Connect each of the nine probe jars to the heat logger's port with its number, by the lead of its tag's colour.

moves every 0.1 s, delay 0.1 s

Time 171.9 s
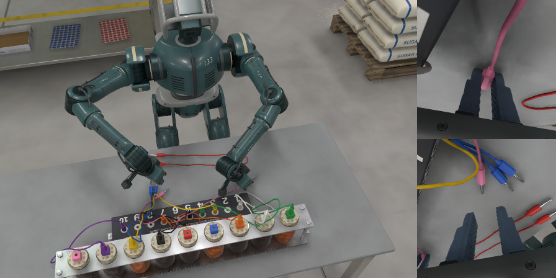C549 R452784445520594529418500557026e388720481 L534806459540586530440500580013e557734497

R502513500508507493500
R501509500504504497500
R501505500501502499500
hold
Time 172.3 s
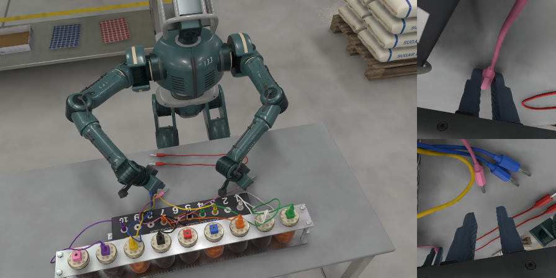C549 R453790445533586538425500566026e386727480 L534806459540586530440500580013e557734497

hold
hold
R502512501500500500496
R503524501499501501500
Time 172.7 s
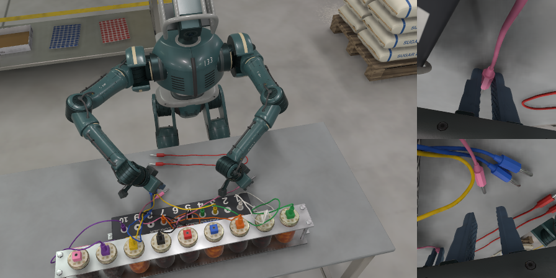C549 R453792445534586538425500567022e386728480 L534806459540586530440500580013e557734497

R503528501
R502525501500500500500
R501521500
R500516499e503504498
